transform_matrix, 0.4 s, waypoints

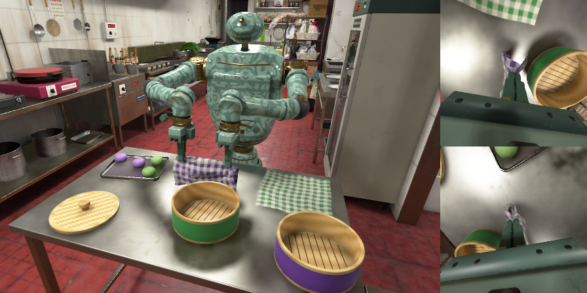R 601 -122 117, 11 -1 -99, -99 6 -11, 2. L 605 53 119, 11 0 -99, 99 -4 11, 2. Base. Camera 1389 233 554, -88 -24 -42, -26 96 1
right matrix: -0.058 -0.992 0.111 0.601 -0.998 0.058 -0.010 -0.122 0.004 -0.111 -0.994 0.117; gripper: 0.002
left matrix: 0.039 0.994 0.106 0.605 0.999 -0.039 -0.001 0.053 0.003 0.106 -0.994 0.119; gripper: 0.002
base: 0.000 0.000 0.000

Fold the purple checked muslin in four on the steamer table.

right matrix: -0.059 -0.974 0.217 0.569 -0.998 0.058 -0.009 -0.121 -0.004 -0.217 -0.976 0.088; gripper: 0.005
left matrix: 0.039 0.977 0.208 0.572 0.999 -0.038 -0.009 0.055 -0.001 0.208 -0.978 0.088
